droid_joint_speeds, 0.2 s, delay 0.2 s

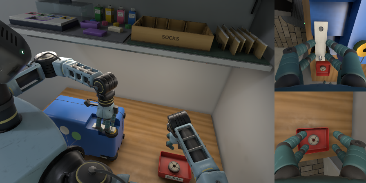R joints 74 72 -79 114 -117 74 -66, 520 -327 163, 42 -8 -90, 31 -92 23, 58, tips 19 -38 131, 19 37 131, -19 37 131, -19 -37 131. L joints 95 14 -87 106 -84 92 112, 362 -32 222, 0 0 -100, 94 35 0, 21, tips 19 19 130, 19 -18 130, -19 -18 130, -19 19 130. Torso joints 692. Base. Camera -38 -393 774, 72 41 -56, 53 -84 8

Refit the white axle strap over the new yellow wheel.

[0.00, 0.00, 0.00, 0.00, 0.00, 0.00, 0.00, 0.47, 0.000, 0.000, 0.000, 0.000, 0.000, 0.000, 0.000, 0.000, 0.000, 0.000, 0.000, 0.000, 0.00, 0.00, 0.00, 0.00, 0.00, 0.00, 0.00, 0.73, 0.000, 0.010, 0.001, 0.000, -0.014, 0.001, 0.000, -0.010, 0.001, 0.000, 0.011, 0.001, 0.000, 0.000, 0.000, 0.00]
